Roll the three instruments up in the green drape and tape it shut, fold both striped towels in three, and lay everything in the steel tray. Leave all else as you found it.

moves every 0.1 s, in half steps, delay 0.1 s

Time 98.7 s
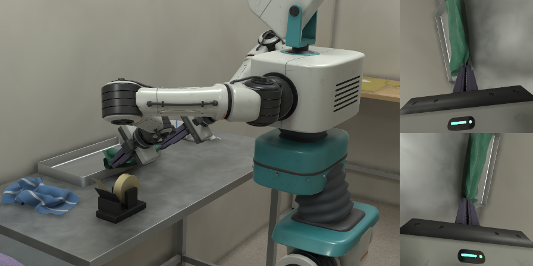C516 R471643699428563528446423535002e562559727 L439643652447563557553577464003e459570547

hold
hold
hold
hold
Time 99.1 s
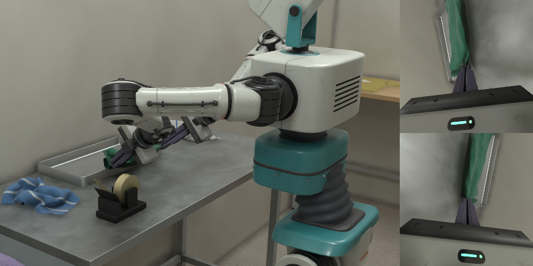C516 R471643699428563528446423535002e562559727 L439643652447563557553577464003e459570547

hold
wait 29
R503502501 L501504497
R504506499 L502508496
R503512498 L503512498
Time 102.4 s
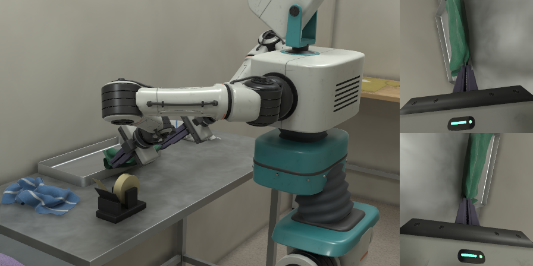C516 R471643699428563528446423535002e562559728 L439643652447563557553577464003e459570547

R503516498 L503514498
R505516497 L505516497
R507514495 L505516497
R505514497 L503516498
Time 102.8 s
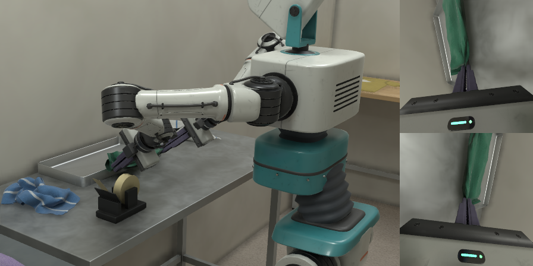C516 R472646699428563528446423535002e562562728 L440646651447563557553577464003e459572547

R505516497 L504516499
R506516498 L512516504502500499500e509560484
R507514495e496504498 L510514500e523606460
R505510494 L509510499500502500500e535616459
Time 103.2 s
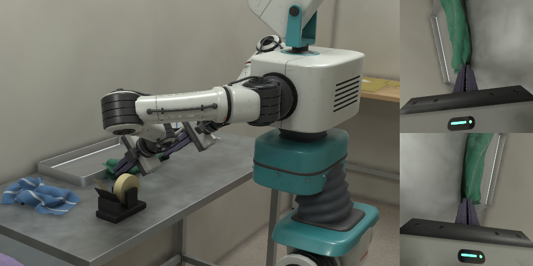C516 R474649698428563528447423536002e561564728 L442649652447563557553577464003e460579546

R505508494 L506504498e545614467
R506508498 L498506489500498500500e547596470
R506506498 L495508486e532556480
R503504498 L500504493e514522493
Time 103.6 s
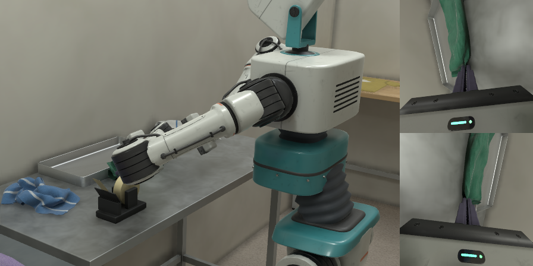C516 R475651697428563528446423535002e561565727 L443651650448564556554576464003e469603538

L502500499500500500500e504506499
R500500500
hold
hold
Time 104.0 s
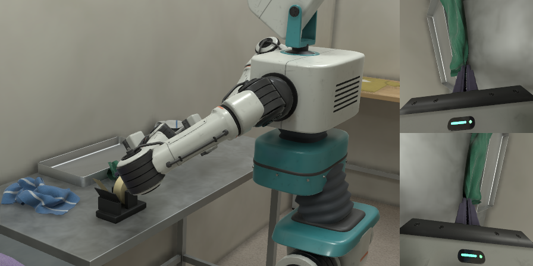C516 R475652697428563528446423536002e561565727 L443652649448564556554576464003e471605536

hold
hold
R507500495498500497500 L508500497499500498500
R515500490495500493500 L516502491497500495500
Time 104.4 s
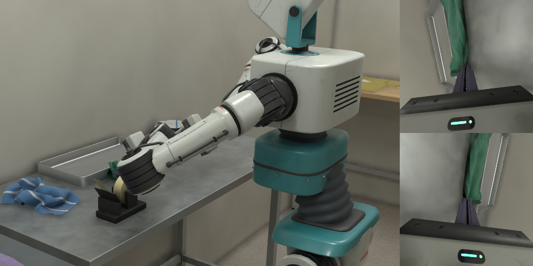C516 R476652697428563528446423535002e561565727 L443652649448564556554576464003e471605536

R523500484493500490500 L523502484493500490500
R530502480491500487500 L530500480492500488500
R532502480491500487500 L533500477491500487500
R534500479491500487500 L533502477490500485500
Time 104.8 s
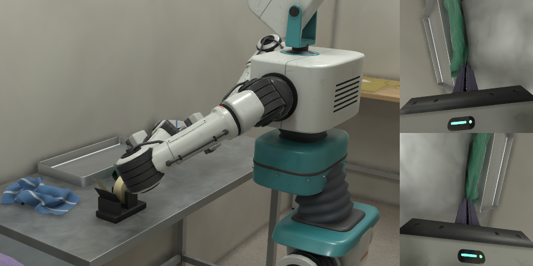C516 R480652693433570524441429539002e562563728 L448652646452569554559571461003e471604535

R531500479491500487500e504478499 L531502479491500487500
R531500479491500487500e503476498 L531500479491500487500
R530502480493500486500 L528500481491500487500
R526502482492500488500 L525500483493500490500
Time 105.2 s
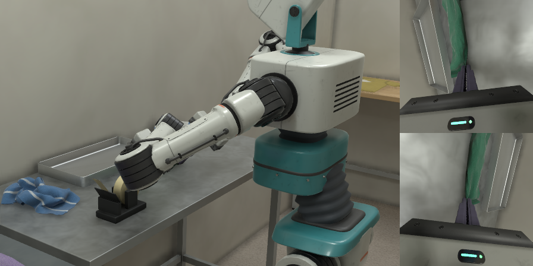C516 R487652689440578519435438544002e563559728 L455652641460578548566561456003e470602534

R520500486494500492500 L520500486494500492500
R516498491495500493500 L515500490495500493500
R508500494 L508500494
hold
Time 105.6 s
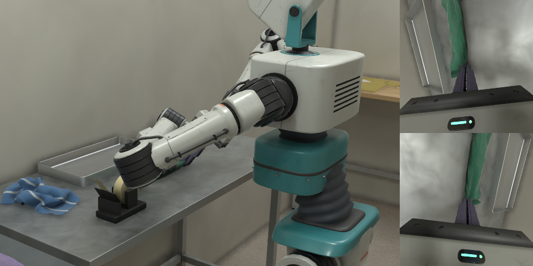C516 R492652685446582515430445546002e564556728 L460652638465582545569555453003e470600534

hold
hold
R500500500500500500515 L500500500498500501515
hold
hold
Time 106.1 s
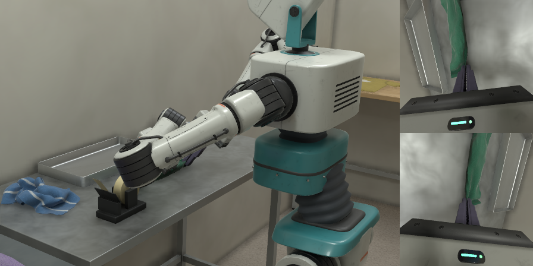C516 R492652685446583515430446547002e564556728 L460652638465582544569555453003e469601534

hold
hold
L500500500502500499497
L500500500502500499491
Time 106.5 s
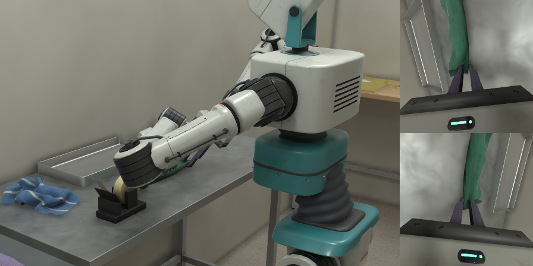C516 R493652685446583515430446547017e564556728 L460652638465583544569555453018e469601534

L500500500500500500491
L500500500500500500491
L500500500500500500505
hold
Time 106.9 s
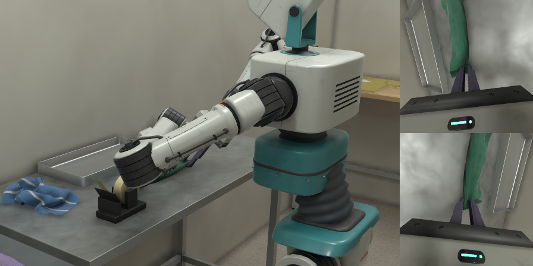C516 R493652685446583515430446547017e564556728 L460652638465582545570555453009e470600534

hold
hold
hold
hold
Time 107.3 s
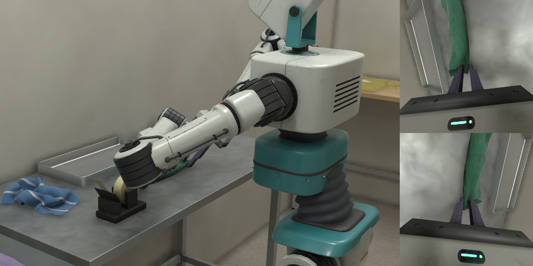C516 R493652685446583515430446547017e564556728 L460652638465582545570555453018e470600534

hold
hold
hold
hold
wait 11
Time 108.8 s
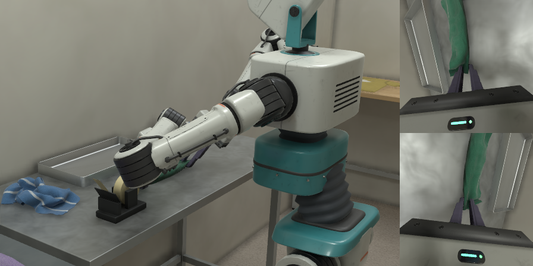C516 R492652685446583515430446547017e564556728 L460652638465582545570555453018e470600534

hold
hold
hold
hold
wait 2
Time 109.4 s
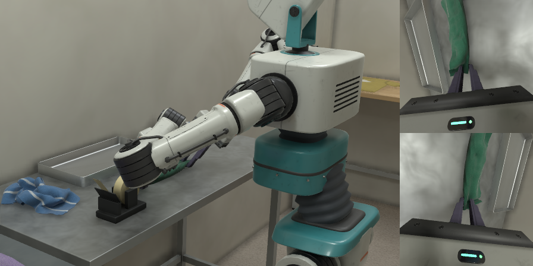C516 R493652685446583515430446547017e564556728 L460652638465582545570555453018e470600534

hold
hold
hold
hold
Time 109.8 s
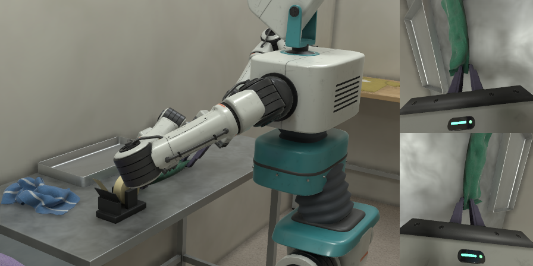C516 R493652685446583515430446547017e564556728 L460652638465582545570555453018e470600534

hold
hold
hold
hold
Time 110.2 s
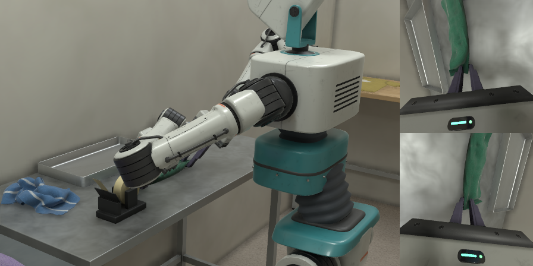C516 R493652685446583515430446547017e564556728 L460652638465582545570555453018e470600534

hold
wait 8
R506494498 L503494498499498498500
R513486498498500497500 L507488493498498497500
R518476498497500495500 L510478486498496494500
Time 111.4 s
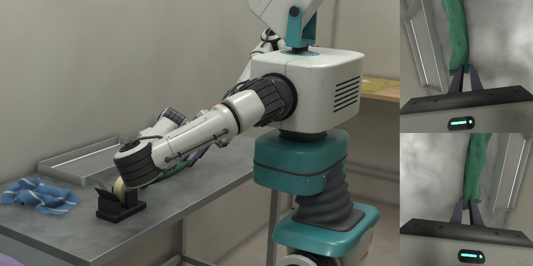C516 R493652685446583515430446547017e565556728 L460652638465583544570554454018e469600534

R519472499495500493500 L510470479498494489500
R516476501493500490500 L505462475500488483500
R508478504490498490500 L500456471501482477500
R503480508489498491500e523474501 L495452465502480474500
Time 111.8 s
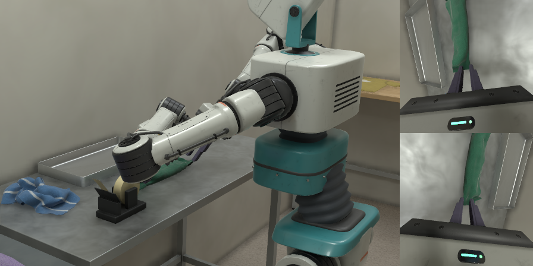C516 R497647685449585513428450548017e569551729 L462646634469585542575549456018e469596532

R500484510489498491500e524472503 L488448457501480473500
R500486510489498491500 L482448452501480473500
R498486511489498491500 L479448451502480474500
R498488511489498491500 L480450450504478473500
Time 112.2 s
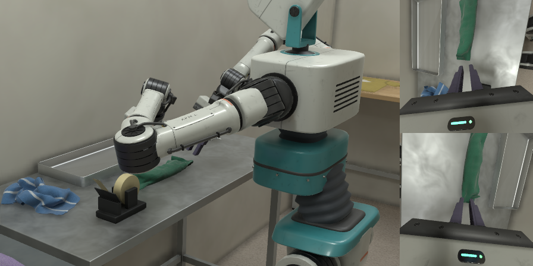C516 R497642687457590503423461551017e574545730 L460634624482590539591531471018e470588524

R497490509489498491500 L480456450504478473500
R496492508489500491500 L479462451502480474500
R496494508489500491500 L480470453502478474500
R498494508490498492500 L481478455500476476500
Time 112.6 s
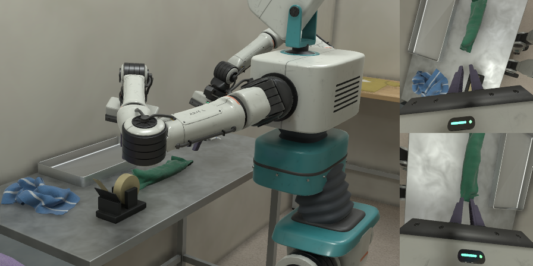C516 R496640689463593495420471553017e577545731 L455624613494592539598512487018e475581515

R498496508491498494500 L482482456499476477500
R498496508491500494500 L482482456499476477500
R496496508491500494500e505504504 L479484456499476477500
R496496508492500496500 L479484456499476477500
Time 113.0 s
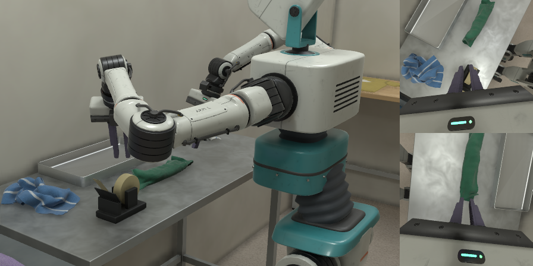C516 R496639691468594487419480554017e579547732 L451619603504592539600494506018e479577510

R496496508492500496500 L479486456500476478500
R497498507491500494500 L481486458500476478500
R497498507491500494500 L481488458499476477500
R497496507491500494500 L481490458499476477500
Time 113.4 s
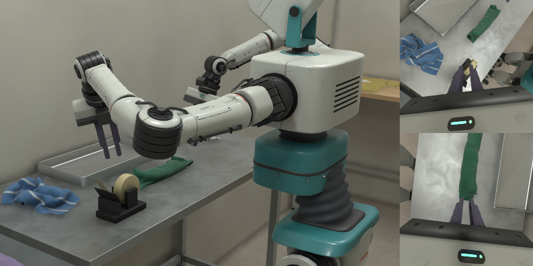C516 R495638692472594481418487555017e579549733 L447615593512590541594476524018e481575507

R498498504489498495500 L482490459499476477500
R499498503489498495500 L483490461499476477500
R499498503492500496500 L484494462500474478500
R500498500492500496500 L485496464500474478500
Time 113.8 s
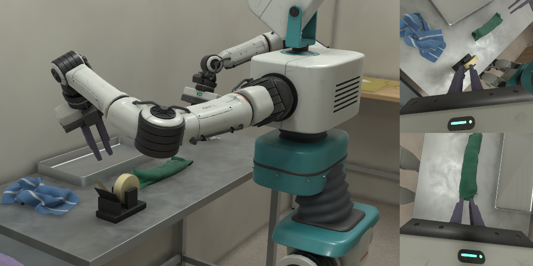C516 R495637693476593473417495555017e579552734 L443613584521587544582460541018e482574506

R499498498492500496500 L486498466499476477500
L487506467496478476500
L491516470496478476500
L494522473497478478500
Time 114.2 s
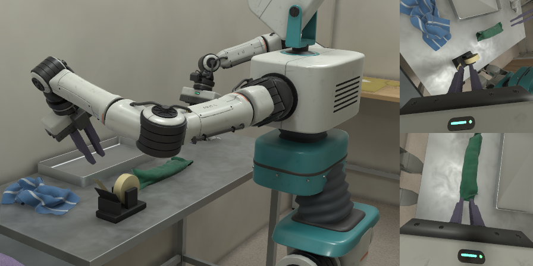C516 R495637693479593469417500556017e578554734 L440612577527584547567448554018e483574506

L493524476496482481500
L493520483497486485500
L497516488498490489500
hold
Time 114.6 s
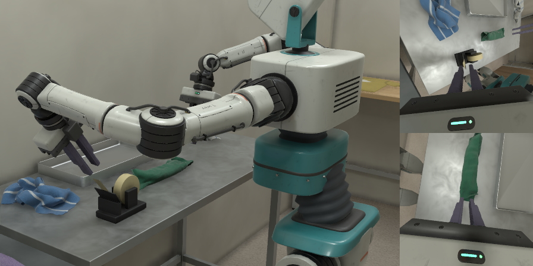C516 R495637693479593469417500556017e578554734 L438617571533580550547440565018e483575506

hold
hold
hold
hold
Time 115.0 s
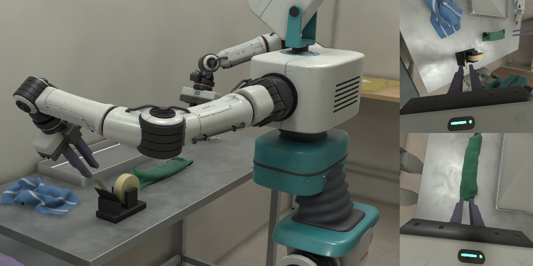C516 R495637693479593469417500556017e578554734 L438618570534580550544439566018e483575506

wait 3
L501506502
L502512506
L503518508502498499500
L507522510
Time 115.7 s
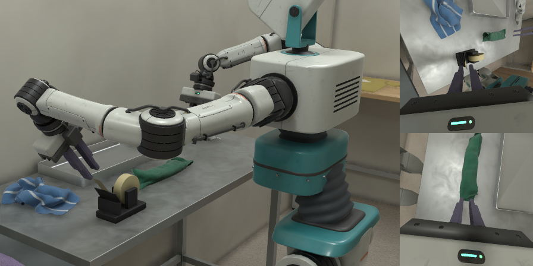C516 R495637693479593469417500556017e578554734 L438620571534579551544439566018e483575506

L507524510
L508522512
L508522512
L508522512
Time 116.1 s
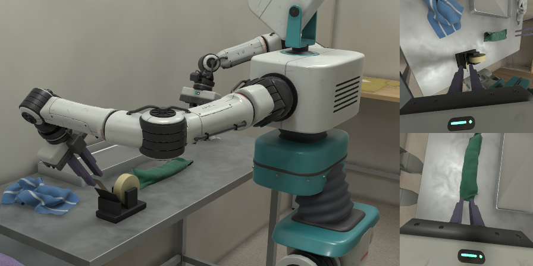C516 R495637693479593469417500556017e578554734 L440625573534579551544439566018e484575505

L509518513
L508516512
L506512508
L505508507
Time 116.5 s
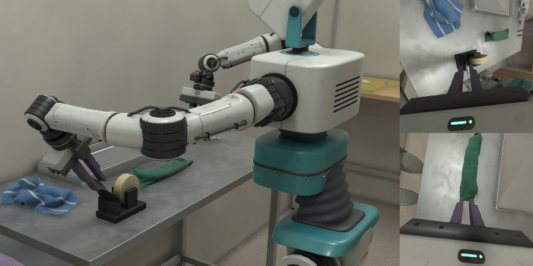C516 R495637693479593469417500556017e578554734 L442629576534579551544439566018e484575505

L502504503
hold
hold
L500500500500500500482
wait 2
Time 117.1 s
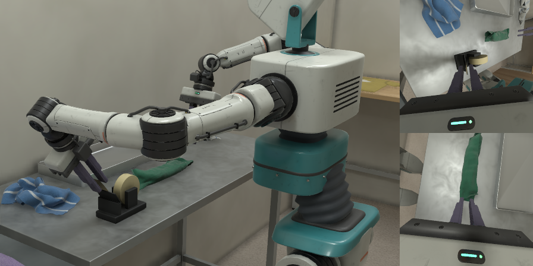C516 R495637693479593469417500556017e578554734 L442630577534579551544439566018e484575505

hold
hold
hold
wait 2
L501500502497500502500
